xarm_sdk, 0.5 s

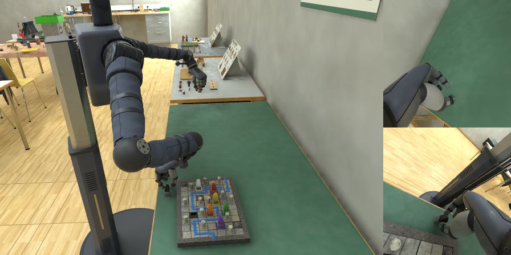R 152 -296 45, 0 0 -100, -86 51 0, 8, tips 15 30 124, 15 64 125, 6 43 74, -10 40 66, -21 39 59. L 601 399 143, 0 0 -100, -37 93 0, 8, tips 15 -30 124, 15 -64 126, 6 -43 74, -10 -40 66, -21 -39 60. Base. Camera -73 -1124 732, 33 82 -46, 92 -39 -3
right.set_servo_cartesian([151.8, -296.4, 45.2, 180.0, 0.2, -120.6])
right.set_gripper_position(72)
right.move_thumb(14.6, 30.3, 124.2)
right.move_index(15.1, 63.5, 125.3)
right.move_middle(6.2, 43.3, 74.1)
right.move_ring(-9.9, 40.1, 65.8)
right.move_little(-21.2, 39.2, 59.5)
left.set_servo_cartesian([600.9, 398.9, 142.8, -179.8, -0.1, -158.5])
left.set_gripper_position(72)
left.move_thumb(15.3, -30.3, 124.1)
left.move_index(15.3, -63.6, 125.7)
left.move_middle(6.2, -43.4, 74.2)
left.move_ring(-10.0, -40.3, 66.3)
left.move_little(-21.5, -38.8, 59.8)
base.move(0.0, 0.0, 0.0)

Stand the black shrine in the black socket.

right.set_servo_cartesian([151.6, -296.2, 44.0, 180.1, 0.2, -120.5])
right.set_gripper_position(13)
right.move_thumb(14.6, 34.3, 124.2)
right.move_index(15.2, 57.9, 125.4)
right.move_middle(5.8, 43.6, 73.8)
right.move_ring(-10.1, 40.4, 65.3)
right.move_little(-21.7, 39.4, 59.0)
left.set_servo_cartesian([600.8, 399.1, 142.8, -179.8, -0.1, -158.5])
left.move_thumb(15.4, -30.2, 124.1)
left.move_index(15.2, -63.5, 125.6)
left.move_middle(6.1, -43.4, 73.8)
left.move_ring(-10.0, -40.4, 66.3)
left.move_little(-21.3, -38.7, 59.9)
base.move(0.1, 0.0, 0.0)
